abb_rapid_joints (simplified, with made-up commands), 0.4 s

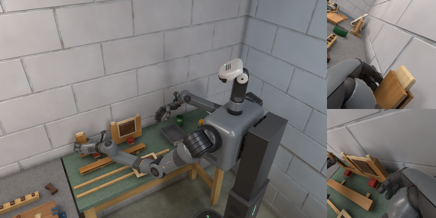R joints 21 33 -24 111 64 -65 62, 551 -28 186, -29 81 -51, 93 11 -35, 62, tips 17 7 124, 27 86 124, 6 86 125, -16 86 121. L joints 29 13 12 47 -72 -19 162, 779 428 130, 94 -15 -32, -16 -99 -1, 53, tips 19 -13 124, 27 -82 125, 6 -83 125, -15 -72 120. Torso joints 719. Base. Camera -375 874 1180, 58 -58 -58, -71 -71 0
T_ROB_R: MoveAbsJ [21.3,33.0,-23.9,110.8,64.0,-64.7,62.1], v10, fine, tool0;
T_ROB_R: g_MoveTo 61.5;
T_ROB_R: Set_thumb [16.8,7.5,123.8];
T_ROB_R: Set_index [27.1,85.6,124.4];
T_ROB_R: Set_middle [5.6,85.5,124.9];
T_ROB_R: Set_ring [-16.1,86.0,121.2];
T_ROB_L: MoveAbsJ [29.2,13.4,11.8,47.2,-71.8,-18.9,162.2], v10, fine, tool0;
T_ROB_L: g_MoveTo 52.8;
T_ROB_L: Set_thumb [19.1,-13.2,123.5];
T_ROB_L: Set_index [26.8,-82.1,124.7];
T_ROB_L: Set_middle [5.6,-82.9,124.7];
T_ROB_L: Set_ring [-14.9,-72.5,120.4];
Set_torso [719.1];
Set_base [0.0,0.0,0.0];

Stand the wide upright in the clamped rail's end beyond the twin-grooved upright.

T_ROB_R: MoveAbsJ [23.2,32.7,-24.4,110.4,64.4,-66.5,63.7], v30, fine, tool0;
T_ROB_R: g_MoveTo 70.1;
T_ROB_R: Set_thumb [16.8,1.5,123.8];
T_ROB_R: Set_index [28.1,91.6,125.4];
T_ROB_R: Set_middle [5.6,91.5,124.9];
T_ROB_R: Set_ring [-17.1,92.0,121.2];
T_ROB_L: MoveAbsJ [29.4,13.6,11.4,45.9,-73.3,-18.7,164.6], v20, fine, tool0;
T_ROB_L: g_MoveTo 38.0;
T_ROB_L: Set_thumb [18.7,-35.2,119.5];
T_ROB_L: Set_index [25.8,-67.1,122.7];
T_ROB_L: Set_middle [5.6,-73.9,122.7];
T_ROB_L: Set_ring [-15.9,-73.7,120.4];
